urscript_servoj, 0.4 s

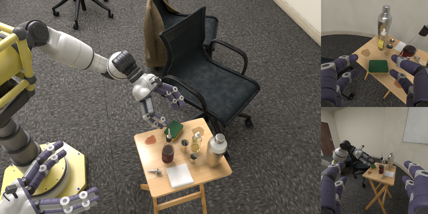R joints 25 28 -7 130 83 -63 68, 630 -111 921, 38 92 -11, 93 -38 2, 202, tips 29 -117 235, 29 116 235, -29 116 235, -29 -116 235. L joints 28 34 -12 130 -151 91 -65, 771 386 763, 78 -10 -61, -13 -99 0, 114, tips 29 70 235, 29 -70 235, -29 -70 235, -29 70 235. Torso joints 392. Camera 1059 -331 1739, -28 58 -77, 90 44 1
servoj([0.4309, 0.4906, -0.1245, 2.2698, 1.4541, -1.0959, 1.1952]) # right
rq_move(0) # right
set_thumb([0.029, -0.117, 0.235]) # right
set_index([0.029, 0.116, 0.235]) # right
set_middle([-0.029, 0.116, 0.235]) # right
set_ring([-0.029, -0.116, 0.235]) # right
servoj([0.4853, 0.6017, -0.2069, 2.2622, -2.6342, 1.5865, -1.1338]) # left
rq_move(110) # left
set_thumb([0.029, 0.070, 0.235]) # left
set_index([0.029, -0.070, 0.235]) # left
set_middle([-0.029, -0.070, 0.235]) # left
set_ring([-0.029, 0.070, 0.235]) # left
set_torso([0.392])

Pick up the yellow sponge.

servoj([0.4295, 0.4905, -0.1238, 2.2706, 1.4542, -1.0950, 1.1943]) # right
servoj([0.5348, 0.5601, -0.2691, 2.2115, -2.6641, 1.6140, -1.1244]) # left
